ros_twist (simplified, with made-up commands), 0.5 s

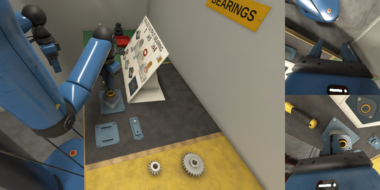R 360 -18 77, 0 0 -100, 37 -93 0, 9. L 205 216 99, 0 0 -100, 0 100 0, 60. Base. Camera 119 -483 537, 50 49 -71, 76 -64 9

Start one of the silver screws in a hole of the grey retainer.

right_twist: {linear: {x: -0.001, y: 0.000, z: -0.007}, angular: {x: 0.00, y: 0.00, z: 0.01}}
right_gripper: {position: 0.000}
left_twist: {linear: {x: 0.000, y: 0.000, z: 0.000}, angular: {x: 0.00, y: 0.00, z: 0.00}}
left_gripper: {position: 0.060}
cmd_vel: {linear: {x: 0.000, y: 0.000}, angular: {z: 0.000}}
